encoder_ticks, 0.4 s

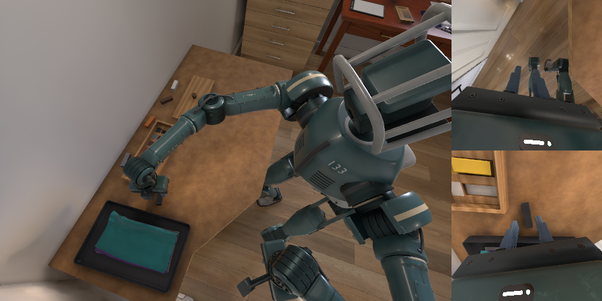R joints 86 11 -82 46 -98 93 -35, 615 -115 53, -1 0 -100, -94 35 0, 36. L joints 115 58 -94 121 -69 98 -126, 360 223 181, 0 0 -100, -18 -98 0, 24. Torso joints 291. Base. Camera 491 174 808, -20 -44 -88, -94 33 5
3029,2171,1117,2569,935,3108,1649,36,3359,2707,977,3427,1258,3161,616,24,291,0,0,2048

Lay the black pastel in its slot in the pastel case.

2995,2167,1105,2568,919,3070,1689,36,3359,2707,977,3428,1258,3161,616,24,291,0,0,2048
